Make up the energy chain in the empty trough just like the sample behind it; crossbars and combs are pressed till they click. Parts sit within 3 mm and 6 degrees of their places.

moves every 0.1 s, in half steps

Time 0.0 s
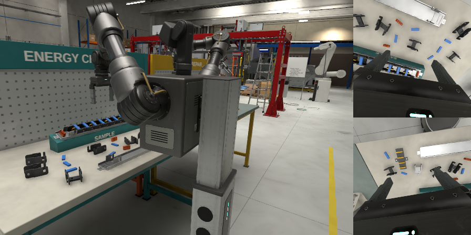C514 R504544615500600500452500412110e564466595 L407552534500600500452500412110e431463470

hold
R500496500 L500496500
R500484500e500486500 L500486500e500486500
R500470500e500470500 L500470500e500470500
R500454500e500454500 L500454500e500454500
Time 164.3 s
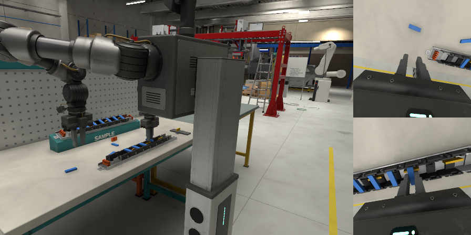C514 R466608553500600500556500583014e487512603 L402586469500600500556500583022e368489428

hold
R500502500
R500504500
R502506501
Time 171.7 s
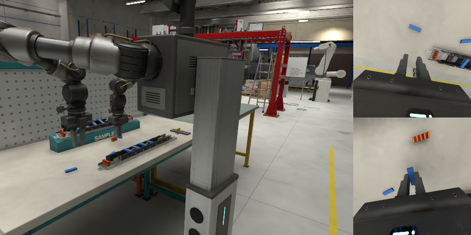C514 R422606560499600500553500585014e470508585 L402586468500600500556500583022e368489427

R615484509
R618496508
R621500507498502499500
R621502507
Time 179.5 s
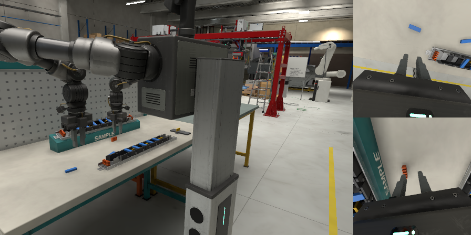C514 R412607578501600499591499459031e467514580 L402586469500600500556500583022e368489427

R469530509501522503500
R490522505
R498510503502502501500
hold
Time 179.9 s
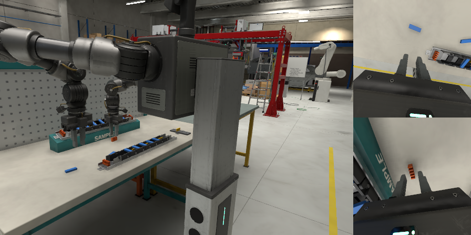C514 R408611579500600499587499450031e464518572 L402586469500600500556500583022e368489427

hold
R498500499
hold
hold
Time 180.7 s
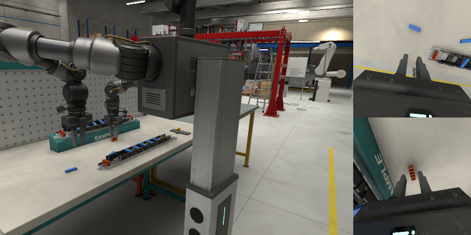C514 R408613579500600500587500451031e463520570 L402586469500600500556500583022e368489427

R500532500
R500524500
R502516501
R502508501
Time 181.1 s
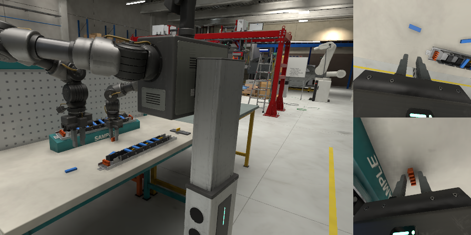C514 R408618579501600500587499451031e462524566 L402586469500600500556500583022e368489427

hold
hold
R500500500500500500469
hold
hold
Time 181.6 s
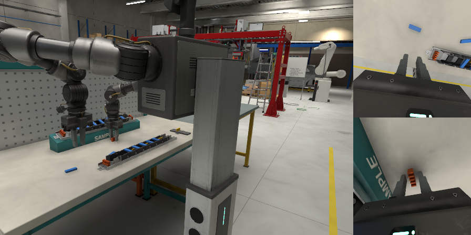C514 R408619579501600500587499451025e462525565 L402586469500600500556500583022e368489427

hold
hold
hold
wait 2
R500478500
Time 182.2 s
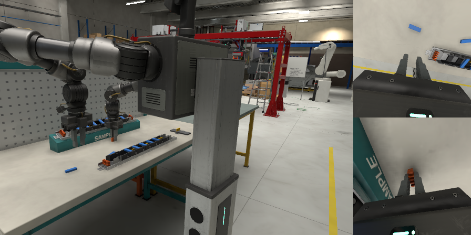C514 R408619579501600500587499451012e462525565 L402586469500600500556500583022e368489427

R503454499500498500500
R518430505500490500500
R542428508500480500500
R574442514500466500500e570444617
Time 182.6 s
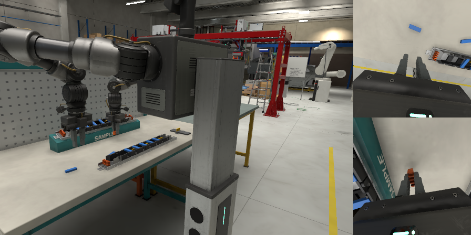C514 R412607580500600501591500458012e467516579 L402586469500600500556500583022e368489427

R600466518498454499500
R618486520498446499500
R622498520497442498500
R622500520498440499500
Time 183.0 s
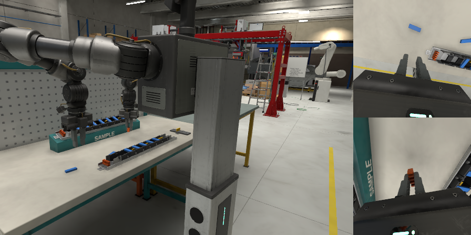C514 R433604584500600501600500492012e483510599 L402586469500600500556500583022e368489427

R624502521498438499500
R622502520498436499500
R622502520499436497500
R619500521499436497500e591480548
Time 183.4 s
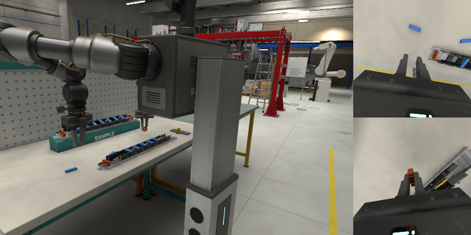C514 R456604588500600501594500533012e501507613 L402586469500600500556500583022e368489427

R619500521499438497500e595482544
R619500521498440499500e597484537
R618500520498442499500
R616504519498446499500
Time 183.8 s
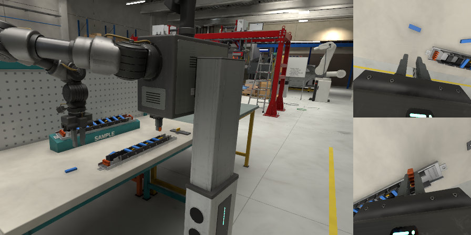C514 R478604592500600500574500567012e520504620 L402586469500600500556500583022e368489427

R611510518500452500500
R586526514500464500500
R556540509500476500500
R526546504
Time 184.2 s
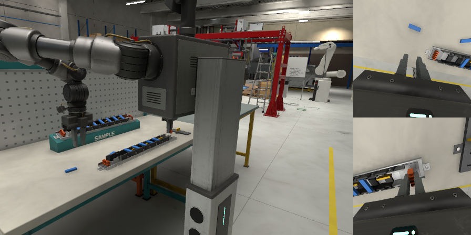C514 R493608595500600500558500581012e536507623 L402586469500600500556500583022e368489427

R508540503
R502524501
R500510500500500500500
hold
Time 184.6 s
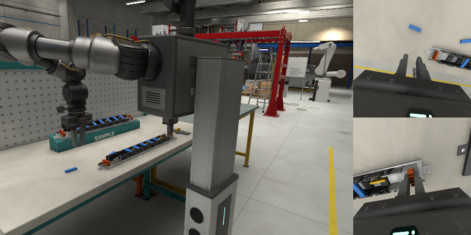C514 R494613595500600500557500582012e536510623 L402586469500600500556500583022e368489427

hold
hold
R500502500500498500500
R502506501
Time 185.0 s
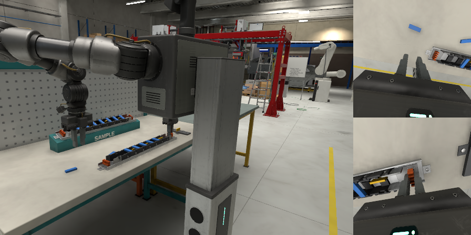C514 R494614595500600500556500583012e536510623 L402586469500600500556500583022e368489428

R502508501
R502508501
R500508500
hold
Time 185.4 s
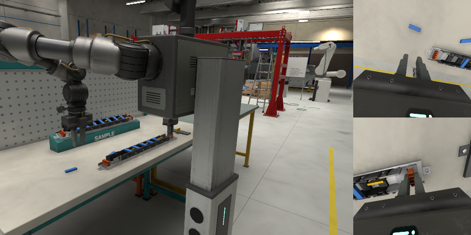C514 R494615596500600500556500583012e536511623 L402586469500600500556500583022e368489428

hold
hold
R501502498
R501504498
R501508498
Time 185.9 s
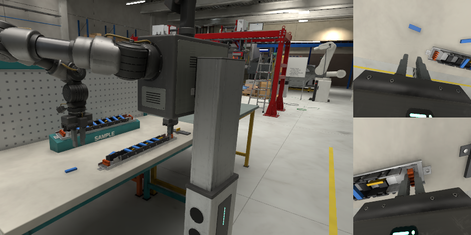C514 R494616595500600500556500583012e536512623 L402586469500600500556500583022e368489427

R500512500
R500514500
R500518500
R500518500
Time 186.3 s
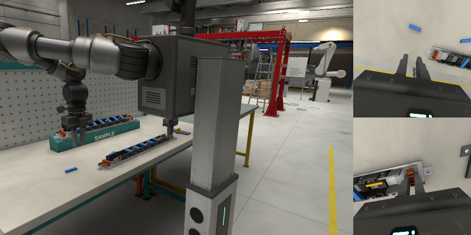C514 R494617595500600500556500583012e536513623 L402586468500600500556500583022e368489428

hold
R500510500
R500504500
R500498500e496494500
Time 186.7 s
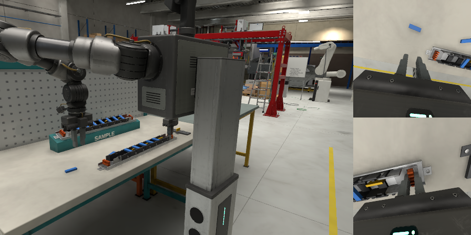C514 R494617595500600500556500583012e536513623 L402586469500600500556500583022e368489428

R500492500e494486501
Re497490501
hold
hold
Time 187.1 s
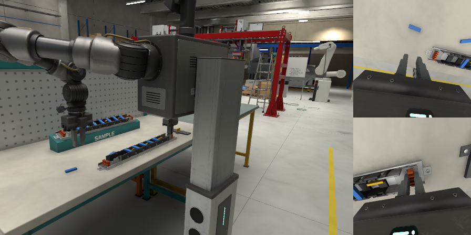C514 R494616595500600500556500583012e536511623 L402586469500600500556500583022e368489427

hold
hold
R501502498
R501506498
hold
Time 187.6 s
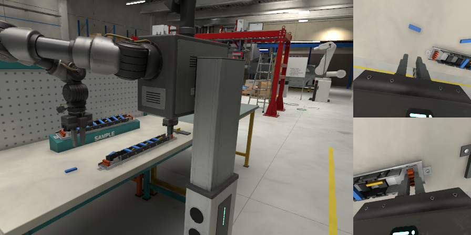C514 R494616595500600500556500583012e536512623 L402586469500600500556500583022e368489428

R500502500500500500510
hold
hold
hold
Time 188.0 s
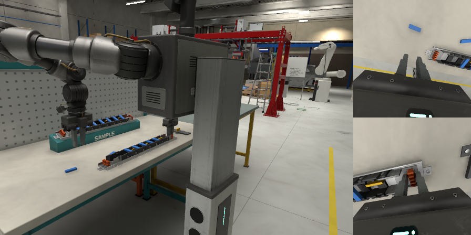C514 R494617595500600500556500583022e536512623 L402586469500600500556500583022e368489428

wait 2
R500482500
R500462500
R498436499
R499422497
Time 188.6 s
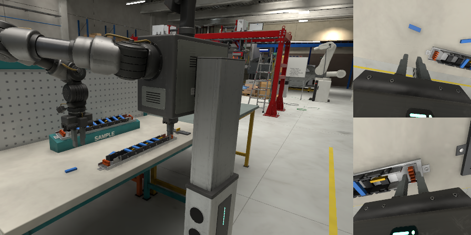C514 R494611595500600500556500583022e537508623 L402586469500600500556500583022e368489428

R500410500
R500410500
R500420500e507442500
R500432500
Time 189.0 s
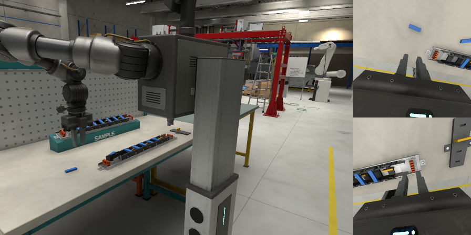C514 R494594595500600500556500583022e539497624 L402586469500600500556500583022e368489428

R500450500
R500462500
R500480500
hold
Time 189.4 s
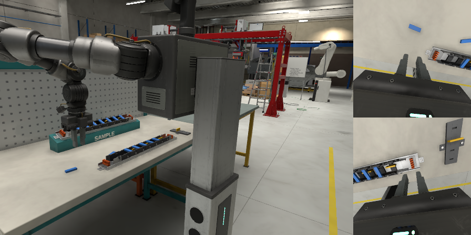C514 R494586595500600500556500583022e541492624 L402586469500600500556500583022e368489428

hold
hold
B499500503
B497500512
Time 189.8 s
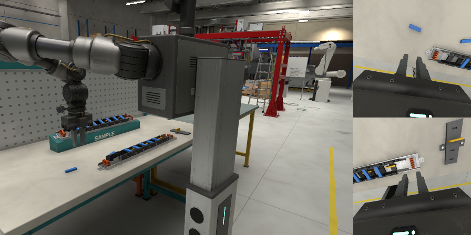C514 R494586595500600500556500583022e540492624 L402586468500600500556500583022e368489427

B495500526
R499498497 L500500496 B492500540
R498498496 B489499552
B486499562
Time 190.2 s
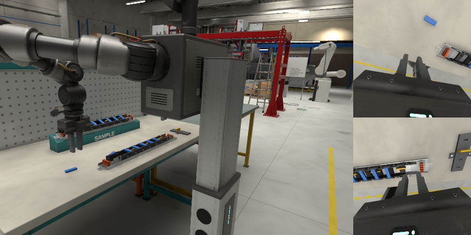C514 R481586589500600500545500589022e527492623 L406586452500600500545500589022e375489410

L500500496502498501500 B484499570
R501498498 B483499575
R500500500 L503498499 B482499580
B482499579
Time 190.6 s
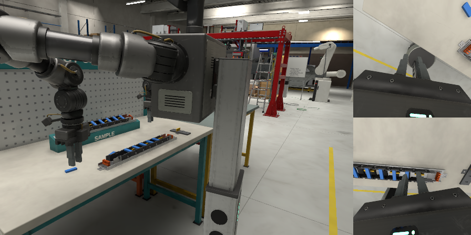C514 R462586574500600500525500597022e499492618 L418586424500600500524500597022e397489377

B483499578
B484499575
B485499568
R502500501 B487499558
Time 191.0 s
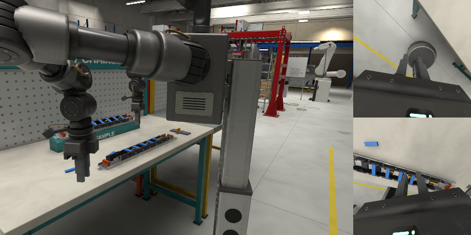C514 R446586556500600500504500600022e473492607 L435586400500600500504500600022e425489350

B490499547
B492500534
R500502504 L498500503 B495500521
hold
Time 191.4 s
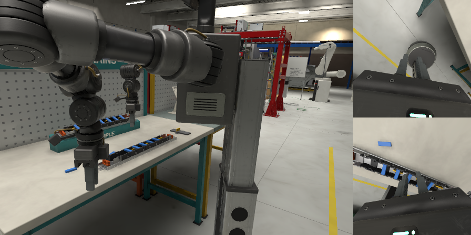C514 R442586548500600500495500600022e462492599 L444586391499600500495500600022e441489338

R502500504 L498500503
R501500503 L498500503
hold
hold
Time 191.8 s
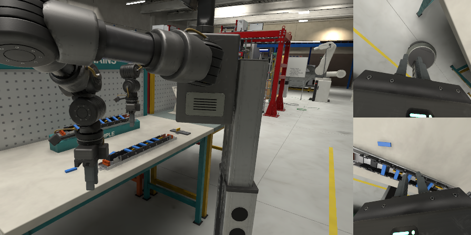C514 R441586549500600500495500600022e462492599 L443586392500600500495500600022e441489338

hold
R516504520500502500540
R533508542500506500500
R553514569500512500500
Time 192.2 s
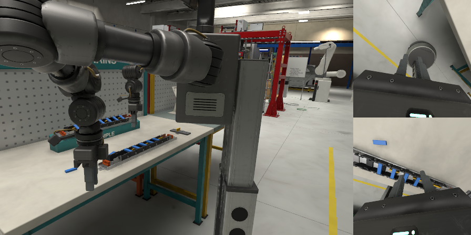C514 R444587552500600500497500600042e466493602 L443586392500600500495500600022e441489338

R565518584500516500500
R575520595500518500500
R579520597500520500500
R579520597500520500500
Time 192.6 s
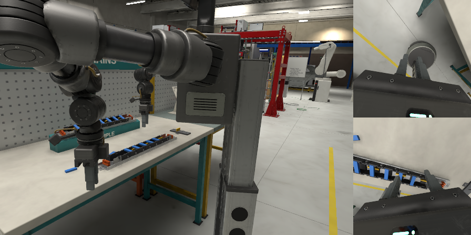C514 R459591571500600500510500599062e487497615 L443586392500600500495500600022e441489338

R579520597500522500500
R576520597500522500500
R576520600500524500500
R576520597500522500500
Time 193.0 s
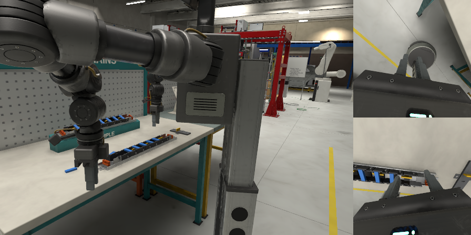C514 R473595590500600499525501597062e515501622 L443586392500600500495500600022e441489338

R577520596502522501500
R579520597503522499500
R576520597503522499500
R576520600500522500500
